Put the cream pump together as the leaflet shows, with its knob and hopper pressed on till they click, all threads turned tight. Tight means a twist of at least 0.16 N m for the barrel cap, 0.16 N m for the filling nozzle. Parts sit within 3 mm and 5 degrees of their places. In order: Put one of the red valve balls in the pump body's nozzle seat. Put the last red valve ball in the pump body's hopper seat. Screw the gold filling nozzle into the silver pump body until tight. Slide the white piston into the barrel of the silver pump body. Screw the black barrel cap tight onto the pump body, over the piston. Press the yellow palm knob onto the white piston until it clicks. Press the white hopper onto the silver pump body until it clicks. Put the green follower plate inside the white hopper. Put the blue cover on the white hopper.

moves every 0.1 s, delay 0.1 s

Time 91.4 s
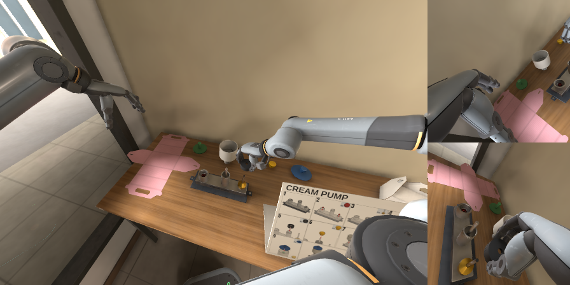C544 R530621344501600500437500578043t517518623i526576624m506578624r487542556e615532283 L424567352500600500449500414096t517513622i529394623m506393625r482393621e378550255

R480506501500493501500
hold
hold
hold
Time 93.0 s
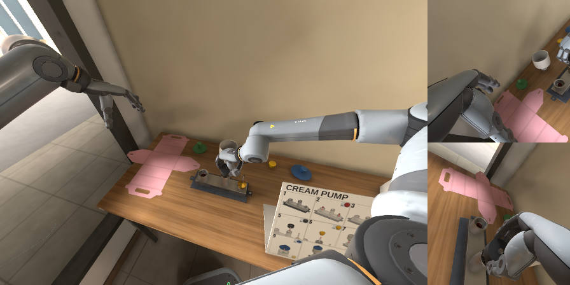C544 R511630343500600500430500572043t517518623i526576624m506578624r486543556e603538302 L424566352500600500449500414096t517513622i529394623m506393625r482393621e378550255

R500515500
R500512500
R500510500
R500507500
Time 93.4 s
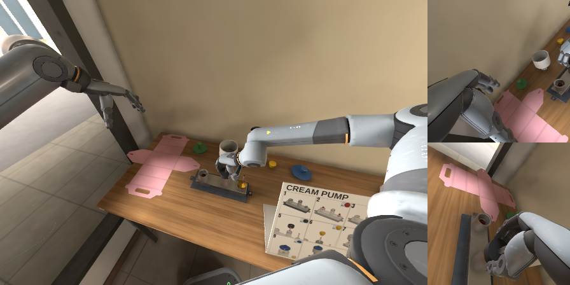C544 R511637343500600500430500572043t517518624i526576624m506578624r486543556e601542304 L424566352500600500449500414096t517513622i529394623m506393625r482393621e378550255

hold
hold
hold
R499502500500515500500
R499502500500531500500
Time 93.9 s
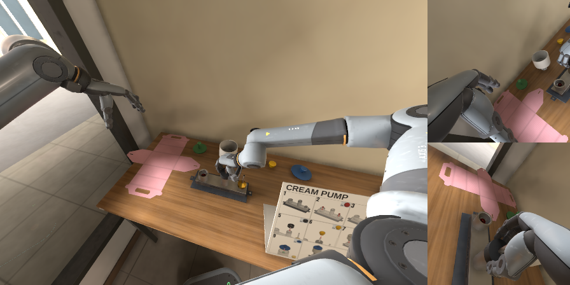C544 R511638343500600500430500572043t517517624i526575624m506578624r486543556e601543305 L424566352500600500449500414096t517513622i529394623m506393625r482393621e378550255

R499501501500542500500e486515514
R499501501501549500500
R499501501501552500500
R500501501501552500500
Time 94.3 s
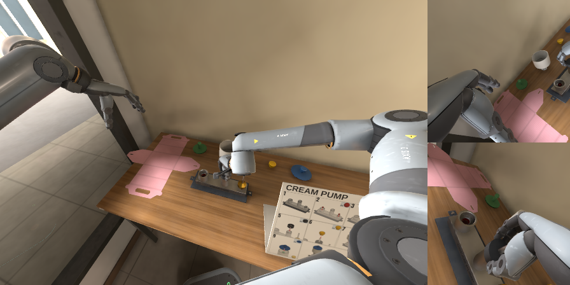C544 R511638344500600499482501598043t517518623i526575624m506578624r486543556e596549310 L425567352500600500449500414096t517513622i529394623m506393625r482393621e378550255

R500501500501552500500
R500501500500552500500
R501501499500552500500e464519514
R501501498500552500500e462505514
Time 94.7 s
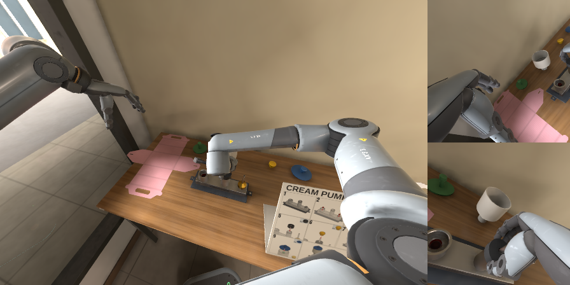C544 R511638345499600500556500583043t517518623i526576624m506579624r486543556e581560318 L425567352500600500449500414096t517513622i529394623m506393625r482393621e378550255

R501501498499551499500e462491514
R501501497499551499500e466486511
R501501497499552500500e472484508
R501501497500552501500e480489505
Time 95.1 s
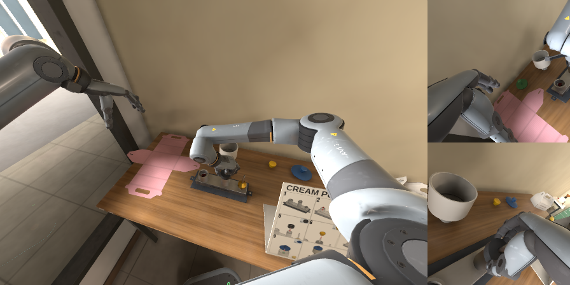C544 R512638345500600500598500519043t518518624i526576625m506579624r486543556e566558323 L425567352500600500449500414096t517513622i529394623m506393625r482393621e379550255

R501501496500551500500e489498502
R501501496499551500500e497505500
R501501496499552501500e507511498
R500501495499552501500
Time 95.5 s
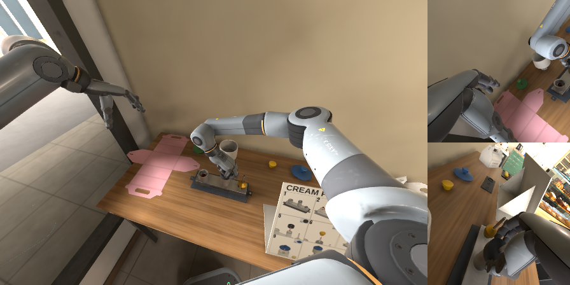C544 R513638345501600501583500444043t519518624i526576625m506578624r486543556e561556324 L425567352500600500449500414096t517513622i529394623m506393625r482393621e378550255

R500501495499551501500
R500501495500551501500t498519496m500491499
R500501495500552501500
R499501495500552501500
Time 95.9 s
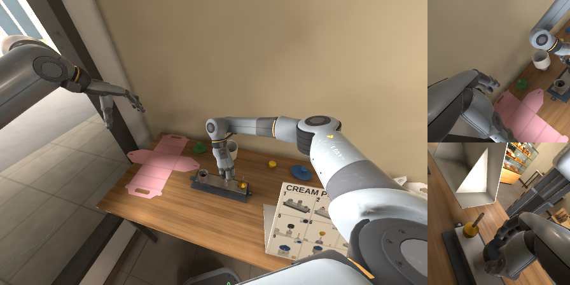C544 R513638345501600501520501402043t519517624i526575624m506577624r486543556e569561321 L424567352500600500449500414096t517513622i529394623m506393625r482393621e378550255

R499501496500552501500
R498501496500551501500
R498502496500551501500
R498502497500551501500
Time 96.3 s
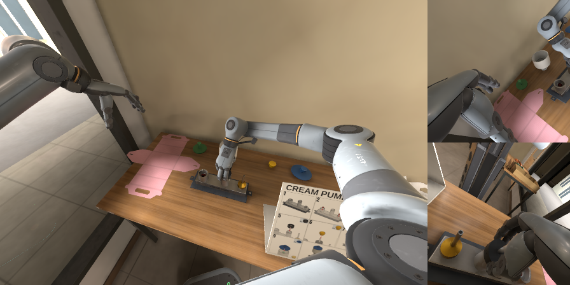C544 R513638344501600501453501412043t517516624i526574624m506577625r486543556e585563315 L424566352500600500449500414096t517513622i529394623m506393625r482393621e378550255

R498501497500546501500
R498501498500537501500
R498501499500521501500
R499501499
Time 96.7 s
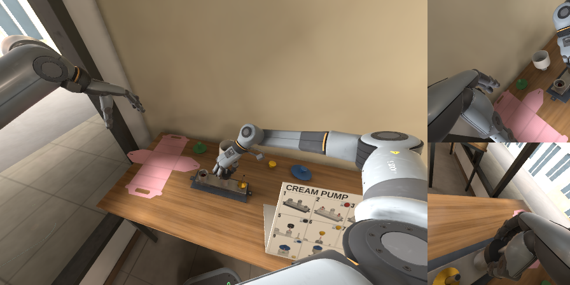C544 R512638344501600500405500469043t515516623i526574624m506577625r486543556e599560306 L424566352500600500449500414096t517513622i529394623m506393625r482393621e378550255

R499501499500501500500
Rt504520496i500495499
hold
Rt503515498i500496500m500493499
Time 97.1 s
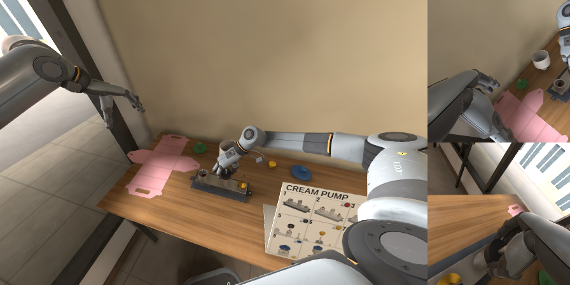C544 R512638343500600500403500475043t515516623i526574624m506577625r486543556e600559305 L424566352500600500449500414096t517513622i529394623m506393625r482393621e378550255

Rt500505500i500498500m500498500
Rt499499500i500500501m500501500
Rt499499500i500501500m500501500
Rt499499500i500502500m500502500
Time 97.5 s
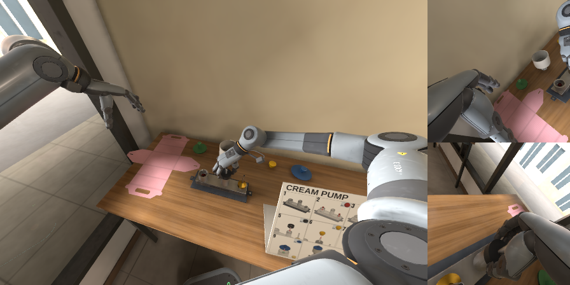C544 R512638344500600500403500475045t516515624i526575625m506578625r486543556e601559305 L425566352500600500449500414096t517513622i529394623m506393625r482393621e378550255

Rt500498500i500503500m500503500
Rt500497500i500504500m500504500
Rm500502500
Rr500500501
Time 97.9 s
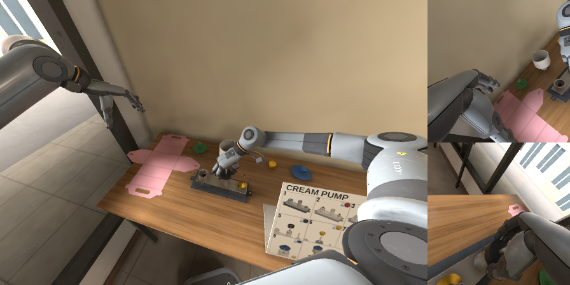C544 R512638343500600500403500475051t515512624i526578625m506581625r486543556e600559305 L424566352500600500449500414096t517513622i529394623m506393625r482393621e378550255

R500500500t501500500i500502500r500499505
R500500500500498500500t501501500
R501500500500484500500r500499505
R501500500500468500500m500499500r500499505
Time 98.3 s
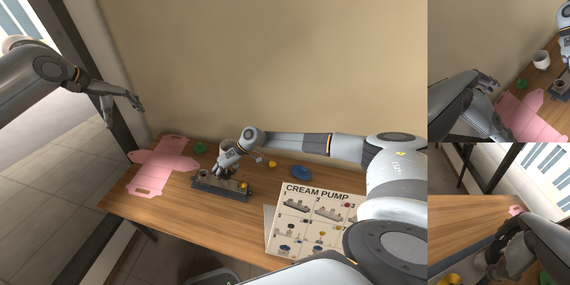C544 R512638343500600500404500471053t516511624i527581625m506582625r487542561e600560305 L424566352500600500449500414096t517513622i529394623m506393625r482393621e378550255

R501500501500457500500r500499505
R500500502499450499500r500499504
R500500502499446499500
R500499501500445499500
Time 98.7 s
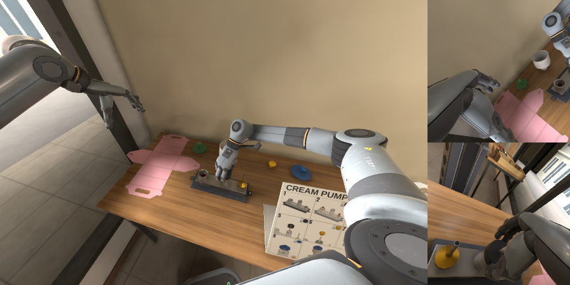C544 R513638344500600500444500417053t516512624i527581625m506581625r487540566e589564313 L424566352500600500449500414096t517513622i529394623m506393625r482393621e378550255

R500499501500446499500t500501500
R499499501500446499500
R499500501500446499500t500502500
R499500501500446499500
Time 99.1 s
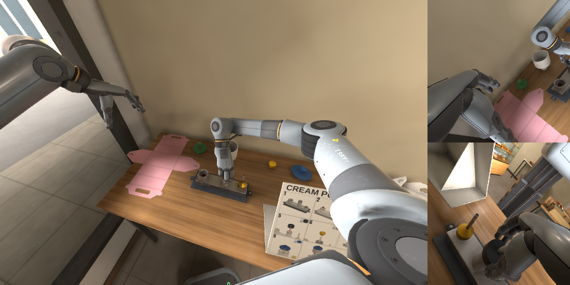C544 R513638344499600500523500403053t517511624i527581625m506581625r487540567e571563321 L424566352500600500449500414096t517513622i529394623m506393625r482393621e378550255

R498500501500445499500
R498500501501445499500
R499500500501446499500
R499499500500446499500t500499500
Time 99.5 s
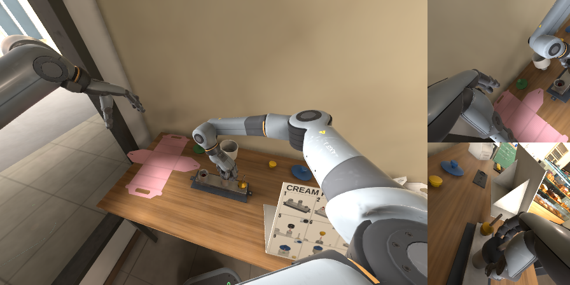C544 R512638345499600500588500452051t517513624i527581625m506581625r487540567e561557324 L425567352500600500449500414096t517513622i529394623m506393625r482393621e379550255

R498499501500446499500
R498500500500446499500
R498500499500446500500e510475498
R498499500500447500500m500499499
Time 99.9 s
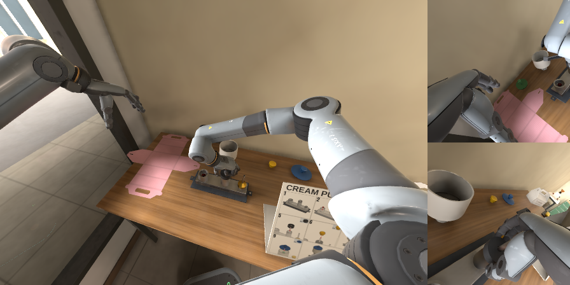C544 R512638345500600500595500532053t517512624i527582625m506582625r487540567e562549324 L425566352500600500449500414096t517513622i529394623m506393625r482393621e378550255

R498499500500447500500
R499500499500447500500
R499500498500447499500
R500500498500447499500m500498500
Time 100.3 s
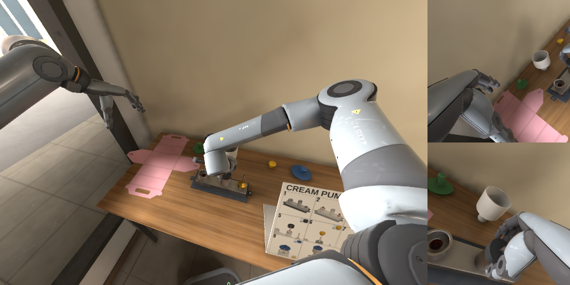C544 R511638344500600500541500591053t517512624i527581625m506582624r487540567e571538322 L425567352500600500449500414096t517513622i529394623m506393625r482393621e378550255

R500500498500453500500e529482484
R501500498500462500500
R500500499500478500500
hold
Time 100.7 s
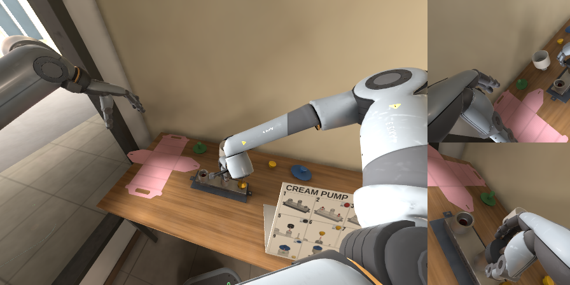C544 R511639344501600500477500597052t517512624i527581625m506581624r487540567e583531315 L424567352500600500449500414096t517513622i529394623m506393625r482393621e378550255

hold
hold
R502500501t500503500i500497500m500497500
R503500502t500508500i499492500m500495500
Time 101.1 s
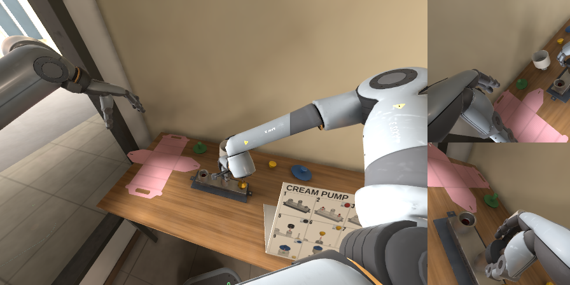C544 R511639344500600500475500597052t517512624i527581625m506580624r487540567e584531314 L425567352500600500449500414096t517513622i529394623m506393625r482393621e379550255

Rt500510500i500495500m500495500
Rt500499500i500495500m500501500
Rt500503500i500498500m500498500
R501500500t501510498i500495499m500494498r500500498
R501500500t501518497i499492499m500491498r500500497
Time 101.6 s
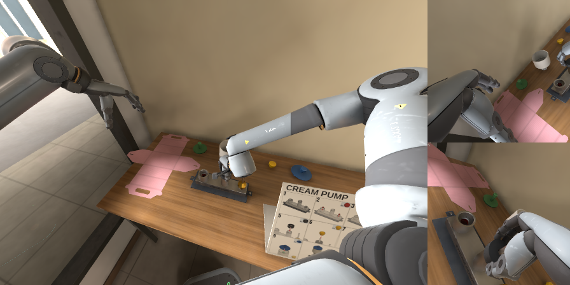C544 R512639344500600500475500597046t517514624i526575625m506579625r487540567e584531314 L425567352500600500449500414096t517513622i529394623m506393625r482393621e379550255

Rt501520496i499491498m500491498
Ri499490498m500490498r500500497
R501500500500503500500r500500497
R501500501500516500500
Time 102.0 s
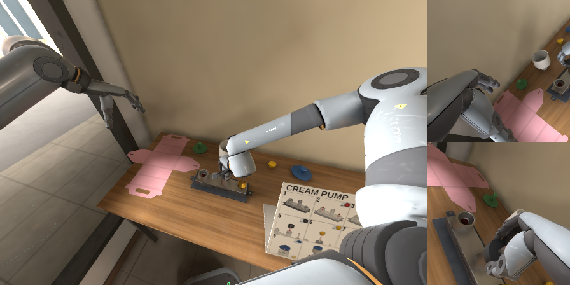C544 R512639344500600500475500597043t517517624i526574625m506577624r487540564e585531314 L425567352500600500449500414096t517513622i529394623m506393625r482393621e379550255

R501500501500531500500r500500497
R502500501500544501500
R502500500500551501500
R502500500500553500500r500501497e466517515
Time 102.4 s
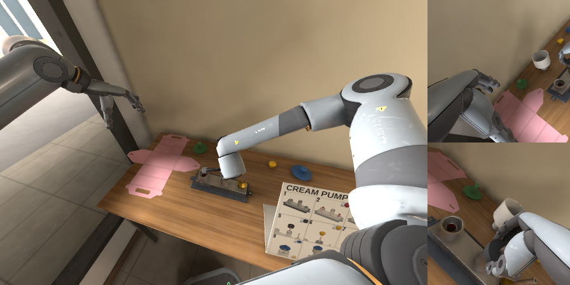C544 R512639345500600500518500598043t517516624i526574625m506577624r487540560e578535318 L425567352500600500449500414096t517513622i529394623m506393625r482393621e379550255

R503500499500554500500
R503500498500554500500
R503500497499554500500
R503500496499554500500r500502499
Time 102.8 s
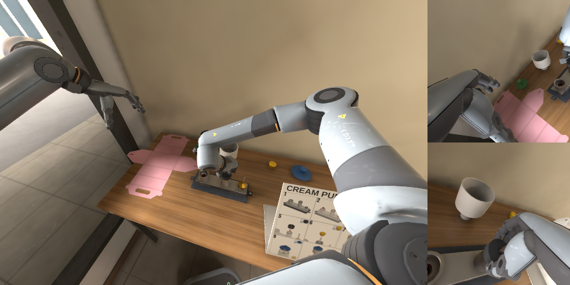C544 R513639345500600501584500554043t518517623i526575625m506577624r487541557e566544323 L425567352500600500449500414096t517513622i529394623m506393625r482393621e379550255

R503500496500553500500
R502500495500553501500
R501500495500554501500t498519497
R501500495500554501500
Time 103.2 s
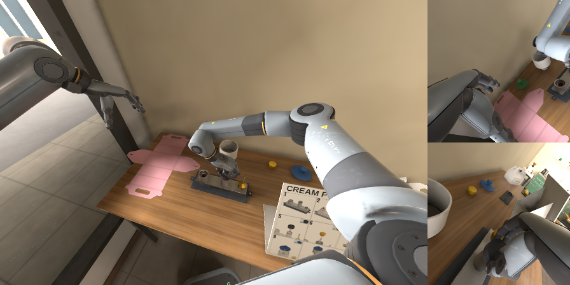C544 R513639345501600500597500474043t519516624i526574624m506577624r486543556e561554324 L425567352500600500449500414096t517513622i529394623m506393625r482393621e379550254

R501500495500553501500
R500500495500553501500
R499501495500554501500
R499501495501554501500t498521496i500493499m500493498
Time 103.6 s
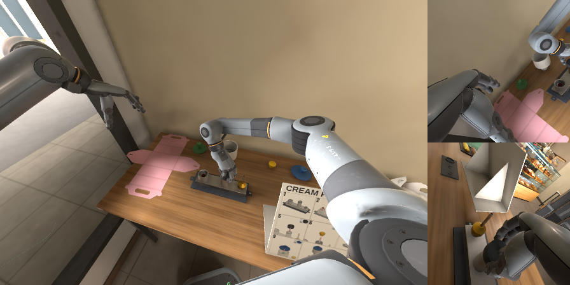C544 R513639344501600500547500412043t518515624i526573624m506575624r486543556e565562322 L424567352500600500449500414096t517513622i529394623m506393625r482393621e378550255

R499501496501554501500
R499501496501554501500
R498501497501554501500e542500480
R498501498501554501500
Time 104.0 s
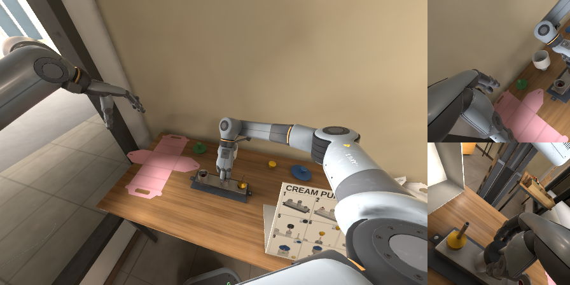C544 R513639344501600500466500406043t515514624i526572624m506575624r486543556e580566317 L424567352500600500449500414096t517513622i529394623m506393625r482393621e378550255

R498501499501553501500
R498501500501547501500t503521496i500494499
R499501500502538501500
R500501500502522501500
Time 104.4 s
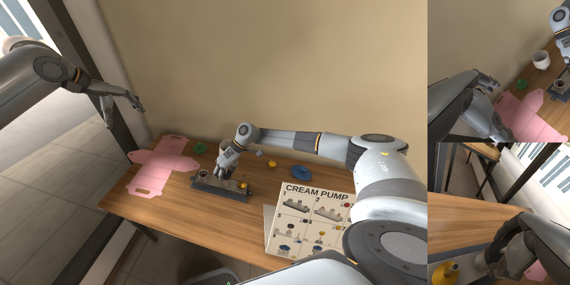C544 R512639343501600499410500457043t514515623i526572624m506576624r486543556e597563307 L424567352500600500449500414096t517513622i529394623m506393625r482393621e378550255

R500500500501508500500t504521497
hold
hold
Rt502515498i500494499m500493499
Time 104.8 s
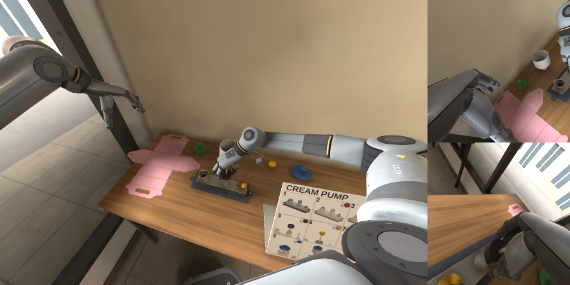C544 R512639343500600500403500476043t515516624i526573624m506577624r486543556e601561304 L425567352500600500449500414096t517513622i529394623m506393625r482393621e378550255

Rt500505500i500498500m500498500
R500501500t499499500i500501500m500501500
Rt500499500i500501500m500501500
Rt500499500i500502500m500502500
Rt500498500i500502500m500502500
Rt500496500i500504500m500504500
Ri500503500
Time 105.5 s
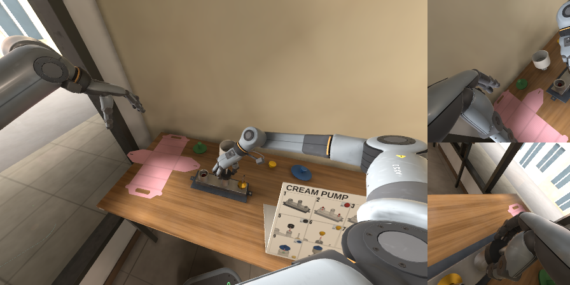C544 R512639343500600500403500476049t515513624i526576625m506580625r486543556e601561304 L425567352500600500449500414096t517513622i529394623m506393625r482393621e378550255

Rt501499500i500504500m500501500r500499503
Rt501501500m500499500r500497506
R500500500500497500500r500497507
R500500500500484500500r500498506
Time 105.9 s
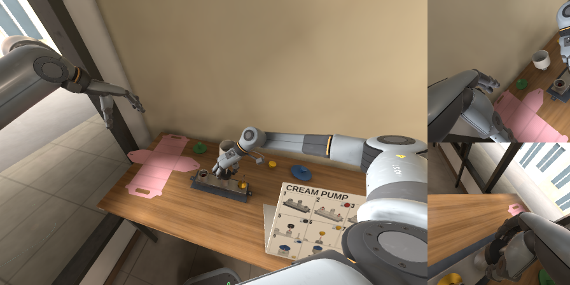C544 R512639343500600500403500475053t516511624i527580625m506582624r487541560e601561304 L425567352500600500449500414096t517513622i529394623m506393625r482393621e378550255

R501499500499469500500t501501500r500500505
R500499500499456500500
R500500501500449500500
R500500501500446499500
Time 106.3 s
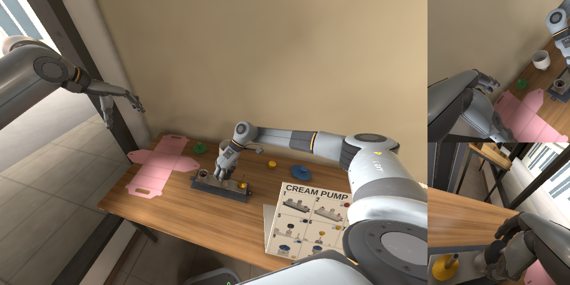C544 R513639343500600500422500437053t516512624i527581625m506581625r487540566e593565310 L424567352500600500449500414096t517513622i529394623m506393625r482393621e378550255

R500499500500446499500t500501500
R500499500500446499500
R500499501500445499500
R499499501500445499500t499503499e466487513
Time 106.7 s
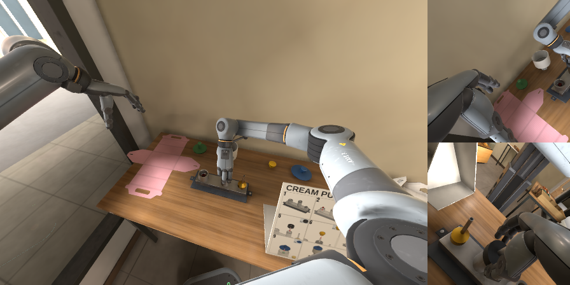C544 R513639344499600500503500400054t518511624i527581625m506581625r487541566e576565319 L424567352500600500449500414096t517513622i529394623m506393625r482393621e378550255

R499499500500446499500
R499499500500446499500
R499499500500445499500t499503500
R499500500501445499500t499504500
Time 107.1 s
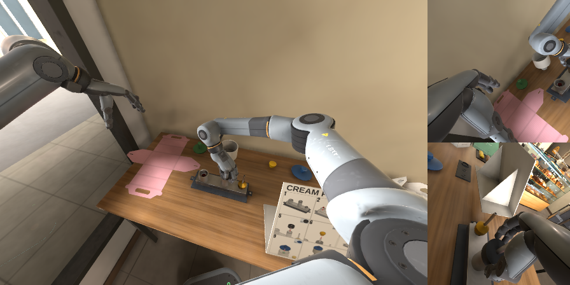C544 R513639344499600500575500434053t517512623i527581625m506581625r487541566e564559323 L425567352500600500449500414096t517513622i529394623m506393625r482393621e379550255

R499500501501446499500t499503500
R500499501500446499500
R500499501500446499500 L501500500
R499500500500446499500t500500501
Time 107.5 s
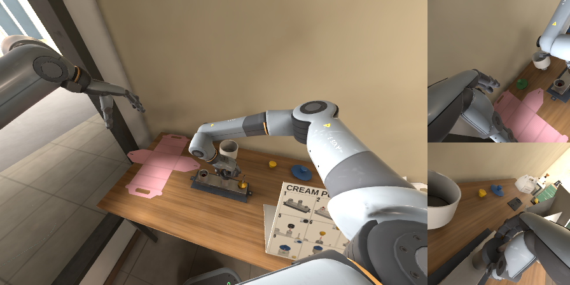C544 R513639345500600500599500512051t516514623i527581625m506581625r487541566e562551324 L425567352500600500449500414096t517513622i529394623m506393625r482393621e379550255

R499500500500446499500
R499499500500447500500t500499500
R498499500500447500500e524476491 L500499499
R499500499500446500500t501499500
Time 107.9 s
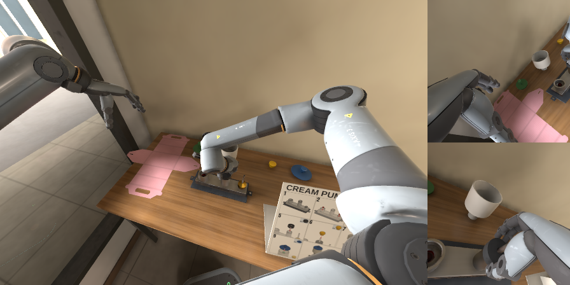C544 R512639345500600500567500575051t516513624i527581625m506581625r487541566e569542322 L425567352500600500449500414096t517513622i529394623m506393625r482393621e379550255

R499500499500447500500
R500500499500454500500
R501499500500463500500
R501500500500478500500
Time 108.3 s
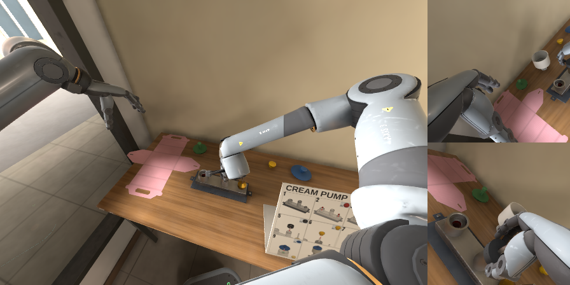C544 R512639344500600500488500599052t517512624i527581625m506581625r487541566e582534317 L425567352500600500449500414096t517513622i529394623m506393625r482393621e378551255

hold
hold
hold
L500500500
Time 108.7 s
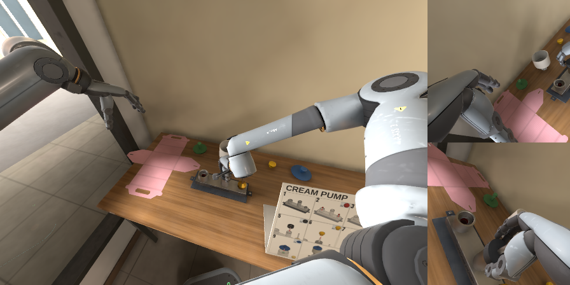C544 R512639344500600500475500597052t517512624i527581625m506581625r487541566e586532314 L425567352500600500449500414096t517513622i529394623m506393625r482393621e378550255

hold
hold
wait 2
Rt500505500i500495500m500494500
Rt500510500m500490500
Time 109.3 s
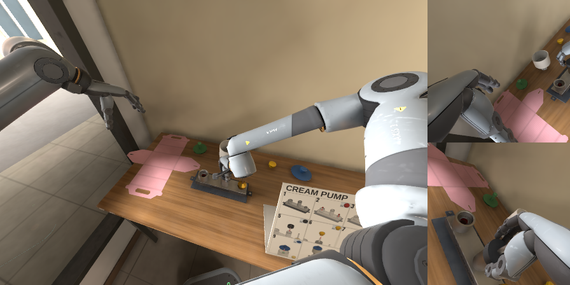C544 R512639344500600500476500597052t517512624i527581625m506581625r487541566e586532314 L424567352500600500449500414096t517513622i529394623m506393625r482393621e378551255

Rt500501500i500495500m500495500
Rt500499500i500495500m500501500
Rt500504499i500499500m500497499
Rt500512498i500496499m500494498r500500498
Rt501519497i500494499m500490498r500500497
Rt501520497i499492499m500490498
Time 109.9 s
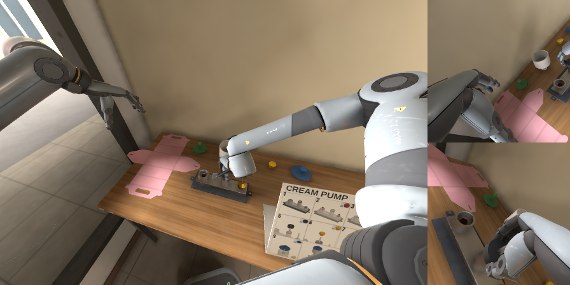C544 R512639344500600500476500597046t517514624i526576625m506577625r487541566e586532314 L425567352500600500449500414096t517513622i529394623m506393625r482393621e378551255

R501500501500508500500i499491499m500489498r500500497
R501500501500524500500t501519497r500500497
R501500501500538500500m500489497e476510514
R501500500500548500500r500500497
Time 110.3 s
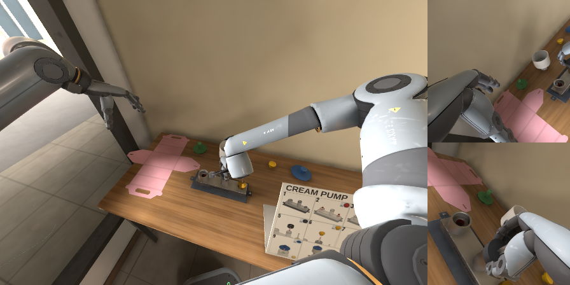C544 R512639344500600500485500599044t517516624i526575625m506577625r487541563e583534316 L425567352500600500449500414096t517513622i529394623m506393625r482393621e378551255

R502500500500553500500 L501500501
R502500499500554500500
R502500498500554500500r500501498
R502500498500554500500
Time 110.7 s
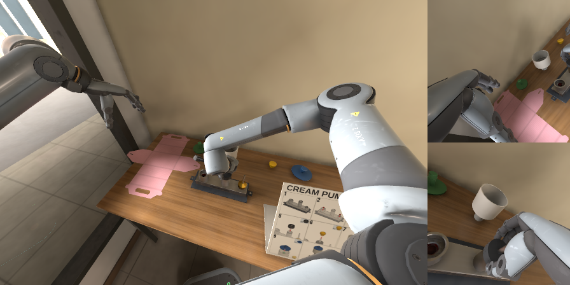C544 R512639345500600500564500577044t517516624i526575625m506576625r487541559e570541322 L425567352500600500449500414096t517513622i529394623m506393625r482393621e379550255

R502501497500553500500
R502501496500553501500r500501498
R502500496500553501500 L500499498
R501501496500554500500
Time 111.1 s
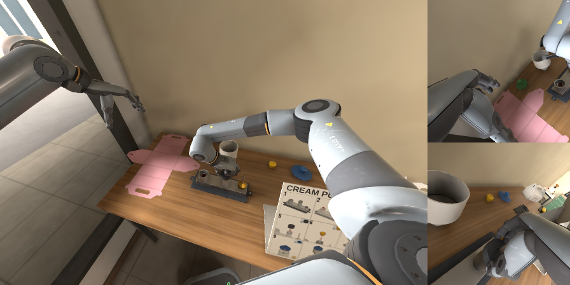C544 R513639345500600500600500505044t518516624i526575625m506576625r487542557e562552324 L425567352500600500449500414096t517513622i529394623m506393625r482393621e379550255

R501501496500554500500t498519496r500501500
R501501496500553501500e508514497
R501501495500553501500
R500501496500554501500
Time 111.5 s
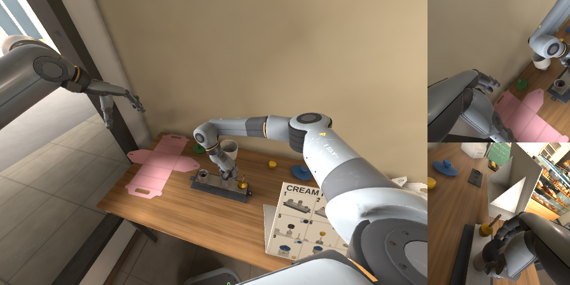C544 R513639344501600500571499430044t518514624i526574625m506575624r486543556e563560323 L425567352500600500449500414096t517513622i529394623m506393625r482393621e378550255

R500501496501554501500i500494499m500492499
R499501497501554501500 L499499498
R499501497501554501500
R499501497501554501500
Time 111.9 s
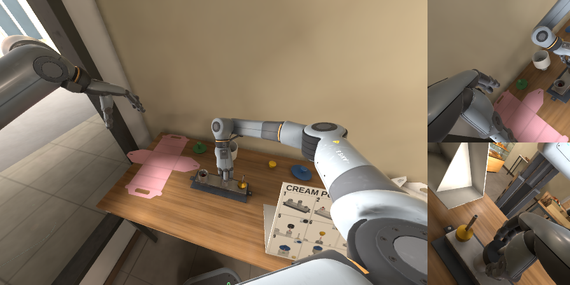C544 R513639344501600500497500400044t516514623i526573625m506575625r486543556e574565319 L424567352500600500449500414096t517513622i529394623m506393625r482393621e378550255

R499501498501554501500
R499501499501554501500
R499501500502550500500t503522497m500492498
R500501500502544500500
